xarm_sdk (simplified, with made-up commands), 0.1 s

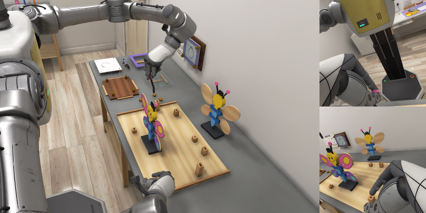R 399 -295 179, -15 75 -64, 98 20 0, 9, tips 16 33 134, 17 68 135, 7 47 80, -11 44 71. L 515 26 387, -11 15 -98, 93 37 -5, 0, tips 17 -39 134, 18 -57 136, 7 -48 68, -12 -46 60. Base. Camera 192 -793 901, 33 72 -60, 92 -38 4
right.set_servo_cartesian([398.9, -295.2, 178.6, -179.9, -49.9, 101.4])
right.set_gripper_position(71)
right.move_thumb(15.6, 32.9, 134.2)
right.move_index(16.6, 68.3, 135.4)
right.move_middle(7.2, 47.1, 79.9)
right.move_ring(-10.6, 43.8, 71.0)
left.set_servo_cartesian([515.2, 25.9, 386.8, -177.1, -10.3, 111.0])
left.set_gripper_position(0)
left.move_thumb(16.7, -39.4, 134.1)
left.move_index(17.7, -57.2, 135.9)
left.move_middle(7.0, -48.1, 67.8)
left.move_ring(-11.6, -46.5, 60.4)
base.move(0.0, 0.0, 0.0)

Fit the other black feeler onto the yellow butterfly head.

right.set_servo_cartesian([398.8, -295.5, 178.5, -179.9, -49.9, 101.3])
right.set_gripper_position(72)
right.move_thumb(15.6, 32.6, 134.3)
right.move_index(16.5, 68.4, 135.3)
right.move_middle(7.1, 47.1, 79.7)
right.move_ring(-10.6, 43.9, 70.7)
left.set_servo_cartesian([518.2, 42.3, 372.9, -177.2, -11.1, 101.5])
left.move_thumb(20.7, -54.4, 129.1)
left.move_index(20.0, -43.0, 130.6)
left.move_middle(7.0, -48.2, 67.8)
left.move_ring(-11.6, -46.6, 60.4)
